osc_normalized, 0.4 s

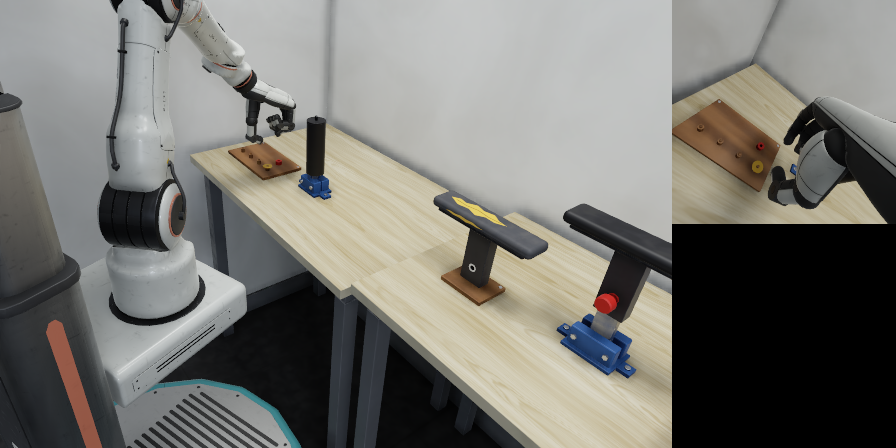R 642 224 848, 3 -1 -100, 97 -25 4, 26, tips 23 30 160, 24 94 157, 9 62 106, -14 57 94, -30 56 85. Base. Camera -379 -671 1424, 71 46 -53, 57 -82 4

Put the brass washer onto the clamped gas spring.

[-0.003, 0.049, -0.320, -0.006, -0.006, -0.001, 0.69, 0.000, 0.020, -0.001, 0.000, -0.016, -0.009, 0.000, -0.002, -0.008, 0.000, 0.000, 0.000, 0.000, 0.000, 0.000, 0.000, 0.000, 0.000]
